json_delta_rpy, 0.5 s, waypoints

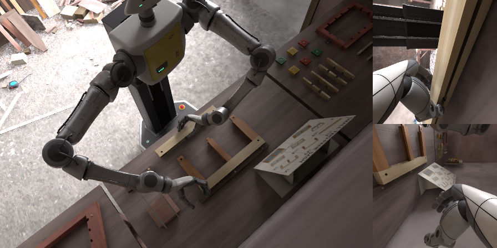R 626 -372 231, 78 -7 -62, 9 100 0, 59, tips 12 13 134, 25 88 135, 7 88 135, -11 89 131. L 307 -126 31, -10 -76 -64, 99 -13 0, 41, tips 14 -23 134, 24 -79 136, 7 -80 136, -11 -73 131. Base. Camera 825 -526 1388, -36 29 -89, 74 67 -8

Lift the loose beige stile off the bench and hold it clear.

{"right": {"position": {"x": -0.3, "y": 0.1, "z": 0.1}, "rotation": {"roll": -0.1, "pitch": 0.0, "yaw": 0.0}, "thumb": {"thumb_x": 0.1, "thumb_y": -0.4, "thumb_z": 0.0}, "middle": {"middle_x": -0.5, "middle_y": -0.1, "middle_z": 0.0}, "ring": {"ring_x": 0.0, "ring_y": 0.3, "ring_z": 0.0}}, "left": {"position": {"x": 13.9, "y": 41.1, "z": 55.6}, "rotation": {"roll": 0.1, "pitch": -0.1, "yaw": 2.8}, "grip": 0.25, "thumb": {"thumb_x": 3.0, "thumb_y": -33.8, "thumb_z": -11.0}, "index": {"index_x": -1.0, "index_y": 20.9, "index_z": -5.9}, "middle": {"middle_x": -0.4, "middle_y": 13.0, "middle_z": -4.0}, "ring": {"ring_x": 0.0, "ring_y": 0.1, "ring_z": 0.0}}, "base": {"forward": 0.1, "left": 0.0, "turn_left": 0.0}}
